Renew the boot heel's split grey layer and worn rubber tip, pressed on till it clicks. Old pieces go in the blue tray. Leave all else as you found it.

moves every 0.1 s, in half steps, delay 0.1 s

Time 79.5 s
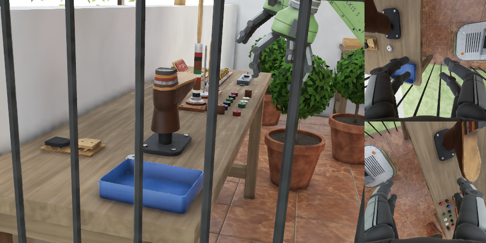C516 R557529537472596505419473551126t518426647i518574647m482574647r482426647e637510520 L553537480478596519592527473072t518546647i518458647m482458647r482542647e614525432

R510502482 L582482557503520497500
R503502492501498498500 L574482552502518501500
R501500498 L558486540502514501500
L540490526502510501500
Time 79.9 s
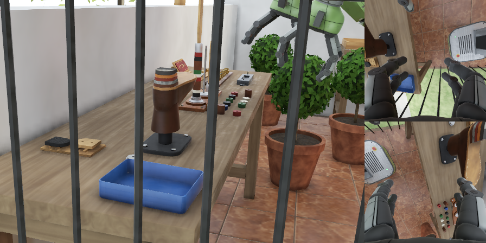C516 R559529534471596506416472546126t518426647i518574647m482574647r482426647e641510519 L570533492482596523587526459076t518546646i518454647m482454647r482546647e620521431

L523494512
hold
hold
hold
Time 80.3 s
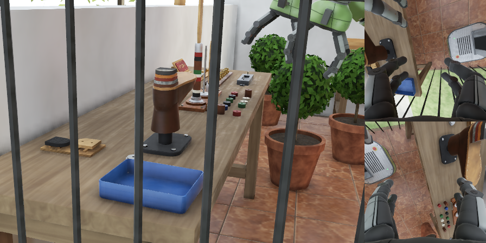C516 R559529534471596505416472546126t518426647i518574647m482574647r482426647e641510519 L574532495482595524586527457076t518546646i518454647m482454647r482546647e621520432

hold
hold
hold
R503498497 L504498499
hold
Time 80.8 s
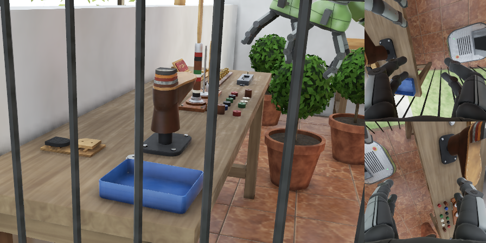C516 R559529534471596505416472546126t518426647i518574647m482574647r482426647e641510519 L574532495482595524586527457076t518546646i518454647m482454647r482546647e621520432

hold
hold
B502499501
B509495503
B517489506
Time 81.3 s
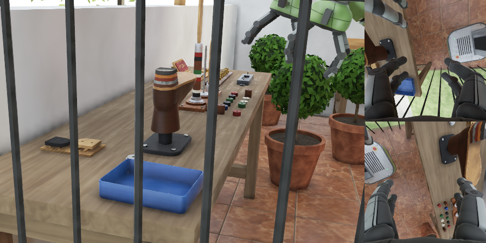C516 R559529534471596505416472546126t518426647i518574647m482574647r482426647e641510519 L574532495482595524586527457076t518546646i518454647m482454647r482546647e621520432

B526484509
B534480512
B541477515
B546473517
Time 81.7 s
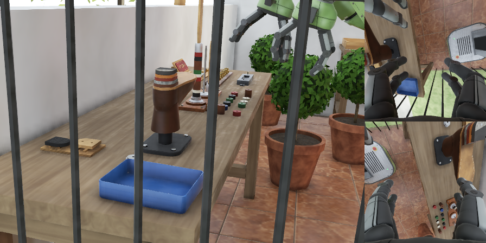C516 R546528540471596505414472543126t518426647i518574647m482574647r482426647e625510530 L562531501481595523587527460076t518546646i518454647m482454647r482546647e608520442

B551470518
B554469519
B556468520
B557467521
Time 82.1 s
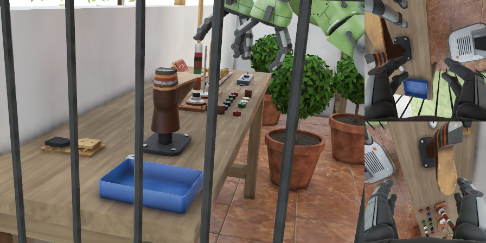C516 R524529549471596503412472539126t518426647i518574647m482574647r482426647e607510541 L542532511480595522589527464076t518546646i518454647m482454647r482546647e594520452

B557467521
B555468520
B552470518
B548472517
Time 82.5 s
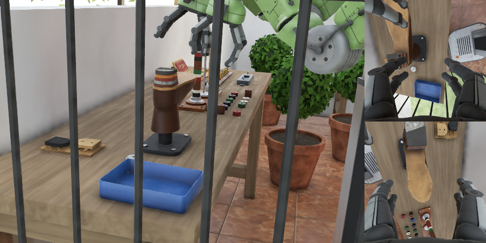C516 R496529558471596501410472533126t518426647i518574647m482574647r482426647e579510555 L516532522479596521592527470076t518546646i518454647m482454647r482546647e572520466

B542476515
B535480513
B527484510
B519488507
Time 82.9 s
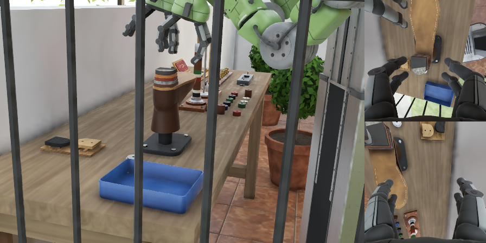C516 R474529564471596500408473529126t518426647i518574647m482574647r482426647e558510565 L496532529478596520593526474076t518546646i518454647m482454647r482546647e555520475

B511493504
hold
hold
hold
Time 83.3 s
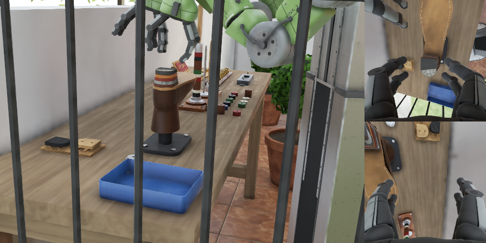C516 R468529566471596499408472528126t518426647i518574647m482574647r482426647e552510568 L491532531478596520593527476076t518546646i518454647m482454647r482546647e550520478

hold
hold
hold
hold
